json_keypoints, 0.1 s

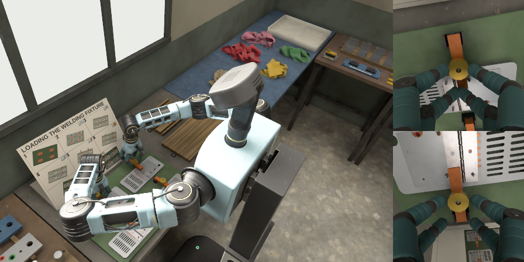R 508 -11 34, 0 0 -100, 13 99 0, 32, tips 18 -24 131, 19 24 131, -19 24 131, -19 -24 131. L 475 220 33, 0 0 -100, -18 -98 0, 20, tips 19 18 130, 19 -18 130, -19 -4 131, -19 6 131. Base. Camera -150 628 1139, 34 -62 -70, -82 -56 10
{"right": {"points": [507.5, -10.9, 154.2, 504.5, -36.8, 34.3, 511.5, 14.3, 34.2], "thumb": [18.2, -23.9, 131.4], "index": [18.6, 24.0, 131.4], "middle": [-18.6, 23.8, 131.2], "ring": [-18.6, -24.0, 131.1]}, "left": {"points": [474.8, 220.5, 152.8, 471.2, 200.4, 32.8, 478.6, 240.2, 32.7], "thumb": [19.1, 18.3, 129.9], "index": [18.6, -18.4, 130.4], "middle": [-18.6, -3.7, 130.9], "ring": [-18.6, 5.7, 130.6]}, "base": [0.0, 0.0, 0.000]}

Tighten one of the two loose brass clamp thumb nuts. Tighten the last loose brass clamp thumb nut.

{"right": {"points": [507.4, -10.5, 154.3, 504.4, -36.3, 34.4, 511.4, 14.5, 34.2], "thumb": [18.1, -24.4, 131.6], "index": [18.6, 23.8, 131.4], "middle": [-18.6, 23.1, 131.1], "ring": [-18.6, -23.3, 131.0]}, "left": {"points": [474.8, 220.7, 153.0, 472.7, 207.8, 33.0, 477.6, 233.3, 33.0], "thumb": [18.5, -3.2, 120.5], "index": [18.6, 14.2, 112.6], "middle": [-18.6, 29.4, 106.3], "ring": [-18.6, -28.0, 106.6]}}
